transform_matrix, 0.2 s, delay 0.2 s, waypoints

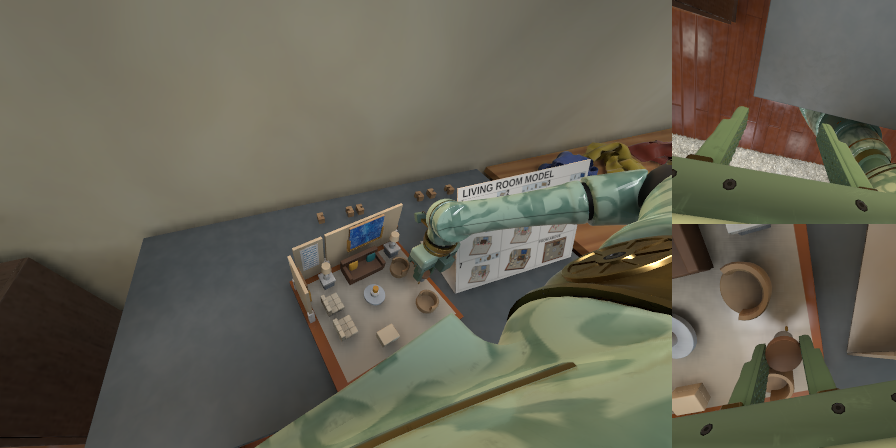R 273 -406 83, -1 -1 -100, -3 -100 1, 31. L 336 330 320, 0 0 -100, -21 -98 0, 70. Base. Head -30 49. Camera 109 -40 651, 57 -33 -75, -50 -86 0
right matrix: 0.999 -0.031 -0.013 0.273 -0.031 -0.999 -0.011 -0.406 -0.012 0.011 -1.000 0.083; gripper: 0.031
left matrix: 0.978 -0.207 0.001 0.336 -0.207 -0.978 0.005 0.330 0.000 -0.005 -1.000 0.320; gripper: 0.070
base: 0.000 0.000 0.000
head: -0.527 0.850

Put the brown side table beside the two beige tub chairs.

right matrix: 0.999 -0.030 -0.010 0.273 -0.030 -0.999 -0.012 -0.410 -0.009 0.013 -1.000 0.069; gripper: 0.022
left matrix: 0.980 -0.200 -0.001 0.336 -0.200 -0.980 0.005 0.330 -0.002 -0.005 -1.000 0.320
